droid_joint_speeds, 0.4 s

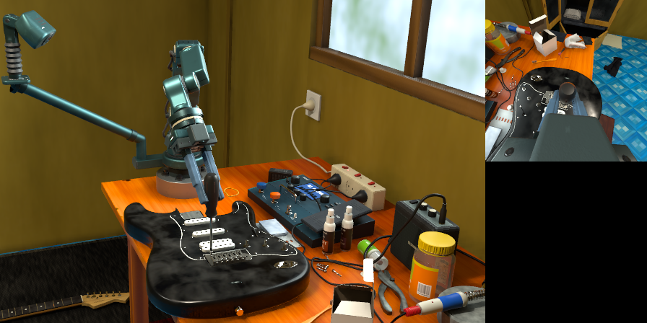R joints 14 31 72 22 40 -34, 457 -97 896, 65 9 -76, 12 -99 -1, 23. Camera 1474 -485 1359, -86 38 -34, 40 92 3

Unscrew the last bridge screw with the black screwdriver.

[0.25, 0.48, -0.96, 0.29, 0.92, -0.71, 1.00]
